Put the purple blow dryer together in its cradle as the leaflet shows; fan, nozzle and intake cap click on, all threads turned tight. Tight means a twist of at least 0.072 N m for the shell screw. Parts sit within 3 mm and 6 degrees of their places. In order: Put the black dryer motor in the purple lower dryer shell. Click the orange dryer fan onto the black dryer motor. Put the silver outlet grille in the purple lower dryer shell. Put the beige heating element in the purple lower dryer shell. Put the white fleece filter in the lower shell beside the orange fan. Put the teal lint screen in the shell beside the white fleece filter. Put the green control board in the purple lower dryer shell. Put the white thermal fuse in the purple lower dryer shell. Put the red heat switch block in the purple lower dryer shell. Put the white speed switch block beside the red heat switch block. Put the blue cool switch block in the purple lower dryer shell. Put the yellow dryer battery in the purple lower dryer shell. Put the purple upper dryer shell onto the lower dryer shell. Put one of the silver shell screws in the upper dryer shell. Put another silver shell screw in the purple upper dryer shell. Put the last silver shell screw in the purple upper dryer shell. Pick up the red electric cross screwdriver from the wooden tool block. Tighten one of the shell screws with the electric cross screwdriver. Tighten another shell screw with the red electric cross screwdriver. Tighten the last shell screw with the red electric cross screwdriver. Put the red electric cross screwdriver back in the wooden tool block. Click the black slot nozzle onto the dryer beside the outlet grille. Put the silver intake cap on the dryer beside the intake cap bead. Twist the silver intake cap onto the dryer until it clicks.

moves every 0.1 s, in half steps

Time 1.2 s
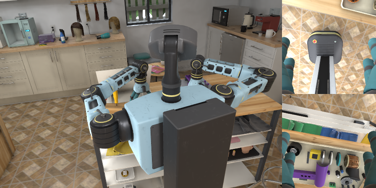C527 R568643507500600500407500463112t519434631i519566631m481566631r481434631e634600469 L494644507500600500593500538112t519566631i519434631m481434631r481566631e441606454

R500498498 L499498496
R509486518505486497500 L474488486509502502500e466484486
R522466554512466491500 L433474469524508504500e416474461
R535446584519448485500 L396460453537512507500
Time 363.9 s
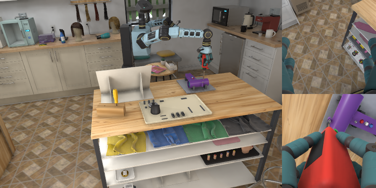C527 R615635633500600499445501584018t519483630i519517630m481518630r481483630e539576648 L604616816573561469461500408112t519566631i519434631m481434631r481566631e507598882

Ri504461474m503460472r503541470
Ri504461474m503460472r503541470
Ri504461474m503460472r503541470
R497498500i504461474m503460472r503541470
R496502501t498525488i504461474m503460472r503541470
R494506500i504461474m503460472r503541470
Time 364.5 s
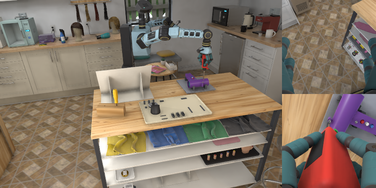C527 R615635633500600499445501584018t519483630i519517630m481518630r481483630e539576647 L604616816573561469461500408112t519566631i519434631m481434631r481566631e507598882

R492508500i504461474m503460472r503541470
R492510500i504461474m503460472r503541470
R493508499i504461474m503460472r503541470
R494508500i504461474m503460472r503541470
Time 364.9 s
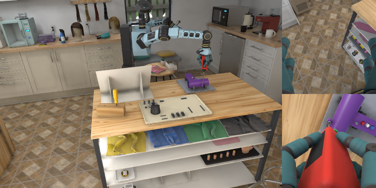C527 R615637633501600499445501584018t519483630i519517630m481518630r481483630e538577646 L604616816573561469461500408112t519566631i519434631m481434631r481566631e507598882

R496508501i504461474m503460472r503541470
R496506501i504461474m503460472r503541470
R496506501i504461474m503460472r503541470
R497504500i504461474m503460472r503541470
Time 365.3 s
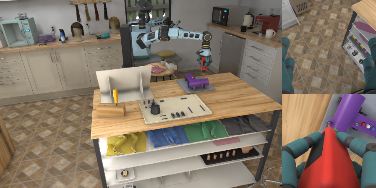C527 R614639633500600499445501584018t519483630i519517630m481518630r481483630e538577646 L604616816573561469461500408112t519566631i519434631m481434631r481566631e507598882

R497504500i504461474m503460472r503541470
Ri504461474m503460472r503541470
R499498501i504461474m503460472r503541470
Ri504461474m503460472r503541470
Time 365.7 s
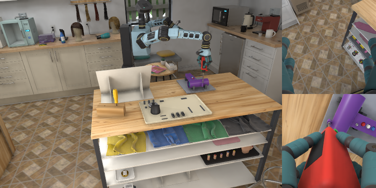C527 R614639633501600499445501584018t519483630i519517630m481518630r481483630e538577646 L604616816573561469461500408112t519566631i519434631m481434631r481566631e507598882

Ri504461474m503460472r503541470
R497498500i504461474m503460472r503541470
Ri504461474m503460472r503541470
Ri504461474m503460472r503541470
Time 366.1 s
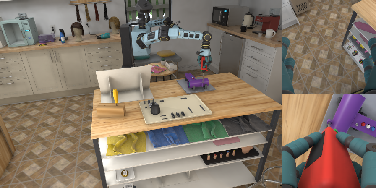C527 R614639633501600499445501584018t519483630i519517630m481518630r481483630e538577646 L604616816573561469461500408112t519566631i519434631m481434631r481566631e507598882

Ri504461474m503460472r503541470
R497502500i504461474m503460472r503541470
R497504500i504461474m503460472r503541470
Ri504461474m503460472r503541470
R499506501i504461474m503460472r503541470
Ri504461474m503460472r503541470
Ri504461474m503460472r503541470
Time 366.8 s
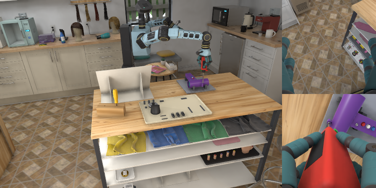C527 R614639633501600499445501584018t519483630i519517630m481518630r481483630e539577646 L604616816573561469461500408112t519566631i519434631m481434631r481566631e507598882

R499506499i504461474m503460472r503541470
R497506500i504461474m503460472r503541470
Ri504461474m503460472r503541470
R497506500i504461474m503460472r503541470
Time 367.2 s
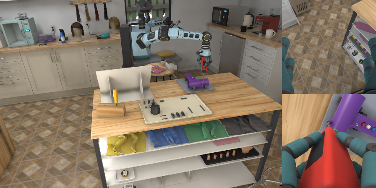C527 R614639633501600499445501584018t519483630i519517630m481518630r481483630e539577646 L604616816573561469461500408112t519566631i519434631m481434631r481566631e507598882

Ri504461474m503460472r503541470
Ri504461474m503460472r503541470
Ri504461474m503460472r503541470
R497508500i504461474m503460472r503541470
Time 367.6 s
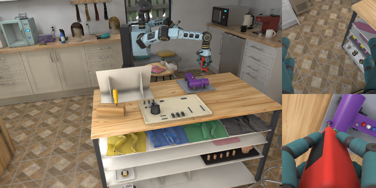C527 R614640633501600499445501584018t519483630i519517630m481518630r481483630e539577646 L604616816573561469461500408112t519566631i519434631m481434631r481566631e507598882

Ri504461474m503460472r503541470
Ri504461474m503460472r503541470
R499506499i504461474m503460472r503541470
Ri504461474m503460472r503541470
